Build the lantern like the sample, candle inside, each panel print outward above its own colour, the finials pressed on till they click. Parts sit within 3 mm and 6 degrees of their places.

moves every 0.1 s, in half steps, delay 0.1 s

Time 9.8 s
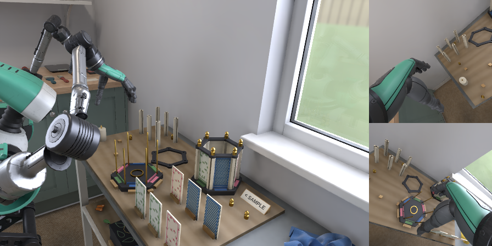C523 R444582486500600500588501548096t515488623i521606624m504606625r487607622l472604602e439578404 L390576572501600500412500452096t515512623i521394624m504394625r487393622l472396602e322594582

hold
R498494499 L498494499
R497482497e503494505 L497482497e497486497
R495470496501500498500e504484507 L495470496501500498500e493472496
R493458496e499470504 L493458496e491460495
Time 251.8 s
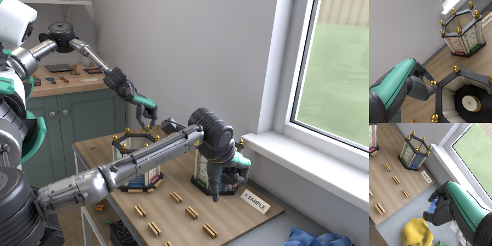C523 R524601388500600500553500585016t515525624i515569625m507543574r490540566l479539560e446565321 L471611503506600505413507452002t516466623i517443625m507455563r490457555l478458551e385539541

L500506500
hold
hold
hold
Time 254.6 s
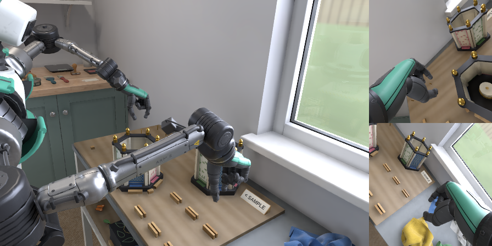C523 R524601388500600500553500585016t515525624i515569625m507543574r490540566l479539560e446565321 L460605518506600503408506461016t515475625i515432625m507457572r490459564l479461557e362542550

L442494587499518504500m500500502r500500501l501500502e393564511
L441496589499518504500l501500502
L441494589499518502500
L441492589501518502500
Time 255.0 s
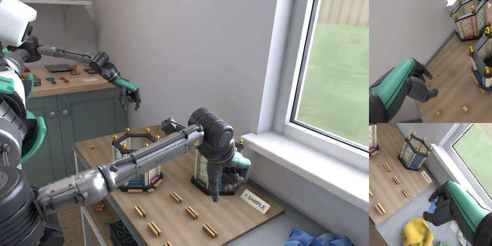C523 R524601388500600500553500585016t515525624i515569625m507543574r490540566l479539560e446565321 L447604537504600501404504473015t515474625i515432625m506457574r490460566l479461559e340554552

L441494589501518504500
L441496589501516504500
L441494589499516504500
L442494587499518504500
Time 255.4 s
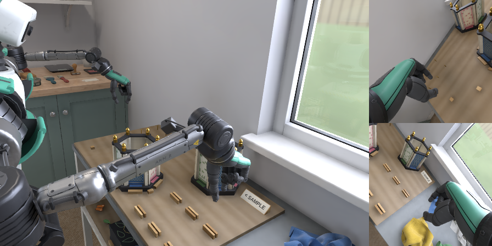C523 R524601388500600500553500585016t515525624i515569625m507543574r490540566l479539560e446565321 L433603558502600500401502486015t515474625i515432625m506457574r490460566l479461559e324564547

L446494580501518502500
L453496568501514502500
L467496549501510502500
L480498532499506502500
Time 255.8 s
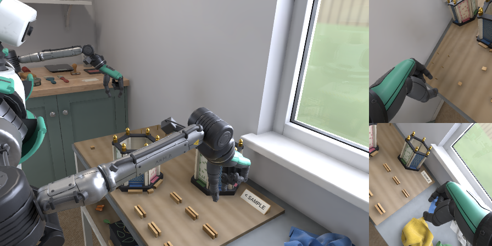C523 R524601388500600500553500585016t515525624i515569625m507543574r490540566l479539560e446565321 L423602572501600500400501497015t515474625i515432625m506457574r490460566l479461559e321566546

L491498516
hold
hold
hold
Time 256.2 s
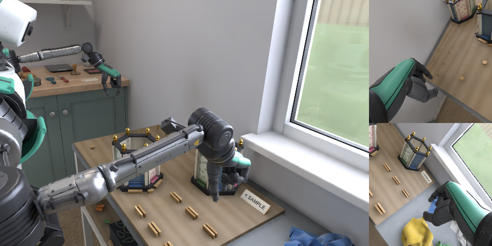C523 R524601388500600500553500585016t515525624i515569625m507543574r490540566l479539560e446565321 L420602576501600499400501499015t515474625i515432625m506457574r490460566l479461559e320566546

hold
hold
hold
hold
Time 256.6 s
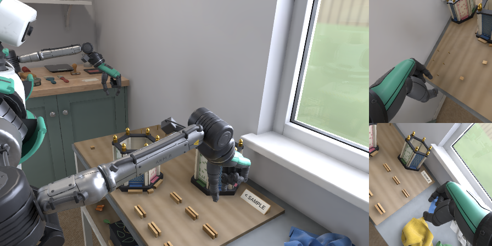C523 R524601388500600500553500585016t515525624i515569625m507543574r490540566l479539560e446565321 L420602576501600499400501499015t515474625i515432625m506457574r490460566l479461559e321566546

hold
hold
hold
hold
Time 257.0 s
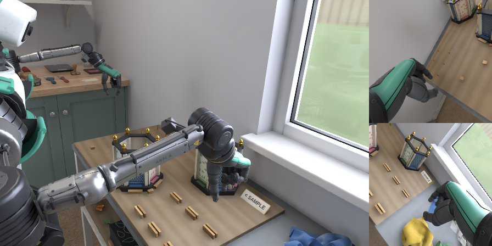C523 R524601388500600500553500585016t515525624i515569625m507543574r490540566l479539560e446565321 L420602576501600499400501499015t515474625i515432625m506457574r490460566l479461559e321566546

done
